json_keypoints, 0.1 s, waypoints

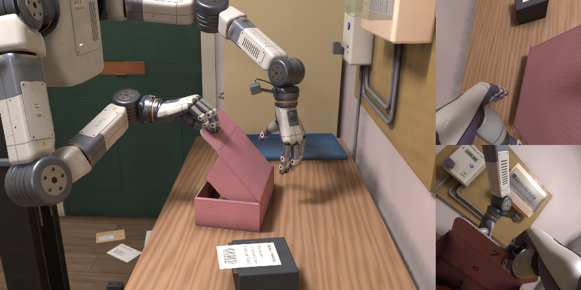R 439 -26 995, 74 -8 -67, 67 -2 74, 0, tips 16 42 124, 21 54 125, 4 53 125, -12 52 122, -27 52 109. L 589 48 903, -38 38 -84, -52 67 53, 96, tips 15 11 123, 21 -105 124, 4 -105 125, -13 -106 121, -28 -102 104. Base. Camera 569 -1084 1331, -11 94 -34, 99 10 -2
{"right": {"points": [350.1, -16.4, 1075.8, 431.8, -25.5, 987.8, 445.2, -25.9, 1002.6], "thumb": [15.9, 41.7, 124.1], "index": [20.9, 53.9, 125.0], "middle": [4.3, 53.1, 125.1], "ring": [-12.2, 52.0, 121.5], "little": [-27.1, 51.7, 109.1]}, "left": {"points": [634.2, 2.4, 1004.8, 558.9, 86.8, 934.3, 619.5, 9.6, 872.5], "thumb": [15.1, 11.3, 123.0], "index": [20.9, -105.2, 124.3], "middle": [3.9, -104.9, 124.9], "ring": [-12.6, -105.9, 121.4], "little": [-27.7, -102.0, 103.6]}, "base": [0.0, 0.0, 0.000]}

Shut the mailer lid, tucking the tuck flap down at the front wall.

{"right": {"points": [344.1, -16.4, 1069.9, 427.2, -25.9, 983.3, 440.4, -26.3, 998.3], "thumb": [18.1, 74.6, 106.2], "index": [19.9, 36.8, 117.4], "middle": [4.8, 44.3, 120.6], "ring": [-11.4, 46.9, 119.4], "little": [-26.7, 50.9, 108.3]}, "left": {"points": [606.9, -61.2, 977.3, 557.4, 46.9, 918.3, 598.4, -32.2, 848.1], "thumb": [15.0, 5.9, 124.8], "index": [20.9, -102.2, 125.2], "middle": [3.9, -102.8, 125.4], "ring": [-12.5, -102.2, 121.5], "little": [-27.8, -101.2, 104.5]}, "base": [0.5, 0.4, -0.001]}
